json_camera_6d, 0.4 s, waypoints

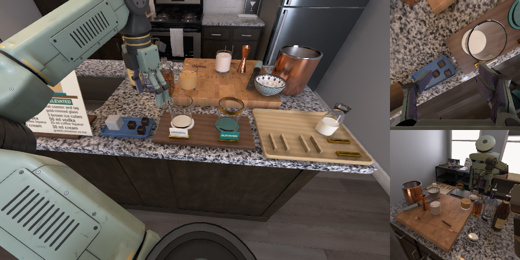R -142 -114 504, 1 71 71, 81 41 -42, 96. Base. Head 5 45. Camera 426, 0 -71 -71
{"arm": {"position": [-0.142, -0.114, 0.504], "rotation": [0.592, -0.575, 0.565, 0.806, 0.413, -0.424], "gripper": 0.096}, "base": [0.000, 0.000, 0.000], "head": [0.088, 0.784]}

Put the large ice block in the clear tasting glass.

{"arm": {"position": [-0.241, -0.103, 0.518], "rotation": [0.246, -0.684, 0.686, 0.969, 0.175, -0.172], "gripper": 0.096}, "base": [0.000, 0.000, 0.000], "head": [0.099, 0.774]}
